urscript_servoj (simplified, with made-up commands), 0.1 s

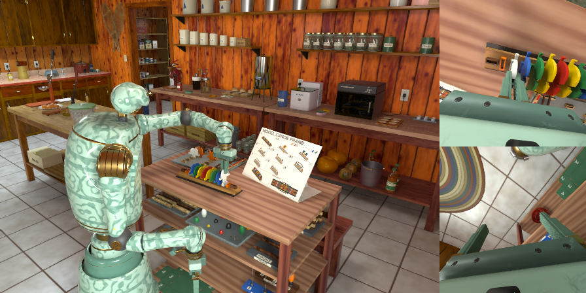R joints 6 -1 11 107 136 124 125, 372 -296 617, 0 0 -100, 0 100 0, 110. L joints 105 25 -95 85 -120 105 -108, 561 111 909, 0 0 -100, -71 70 0, 6. Torso joints 240. Base. Camera 307 -1350 1569, 15 93 -34, 99 -15 0
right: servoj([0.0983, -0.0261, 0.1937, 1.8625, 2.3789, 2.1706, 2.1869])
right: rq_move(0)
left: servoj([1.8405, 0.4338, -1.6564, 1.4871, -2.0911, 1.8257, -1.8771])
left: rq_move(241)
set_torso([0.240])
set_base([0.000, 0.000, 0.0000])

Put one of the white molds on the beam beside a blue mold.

left: servoj([1.8299, 0.4379, -1.6549, 1.4935, -2.0956, 1.8139, -1.8664])
left: rq_move(255)
